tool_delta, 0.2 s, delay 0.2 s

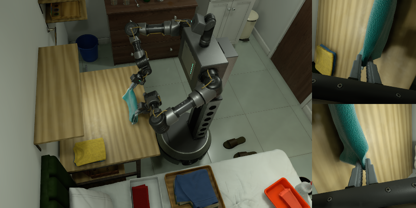R -115 1533 1194, -53 81 -24, -79 -58 -20, 9. L -60 1532 969, -60 80 3, 79 59 20, 12. Base. Camera 2429, 4 82 56, 100 -5 0

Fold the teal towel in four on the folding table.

R500454502487501498497 L500546502512500501496 B500500500
